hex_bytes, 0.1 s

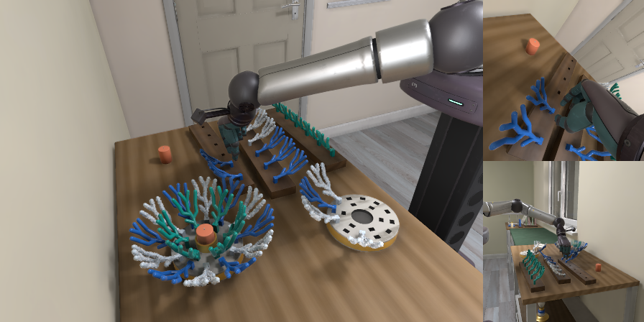R -50 440 683, 5 100 2, -40 0 92, 11, tips 15 28 124, 15 65 126, 6 43 74, -10 40 66, -21 39 60. Base. Camera 508, -3 57 82, 100 6 0

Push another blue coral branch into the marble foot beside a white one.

8107FF842800800800F5B7FF8208008017D7800800800800800800800800800800800800800
